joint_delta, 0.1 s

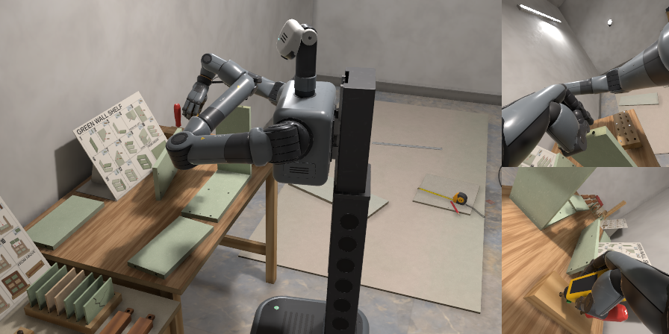R joints 22 60 7 75 91 -93 -87, 557 -505 157, 26 -5 -97, 18 98 0, 37, tips 15 23 123, 26 73 125, 6 79 124, -15 77 120. L joints 78 16 -60 121 55 -59 42, 299 -283 343, -3 -34 -94, -16 93 -33, 0, tips 23 -43 81, 23 -47 124, 6 -44 75, -13 -41 67. Torso joints 617. Base. Camera -96 1562 1092, 17 -86 -48, -98 -19 -1

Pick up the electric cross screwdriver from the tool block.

R504511510513509487517485t509552471i497463485m500480494r500498500 L500501500503499499502500t500499500i500499499m500500501r500500501 B500500500
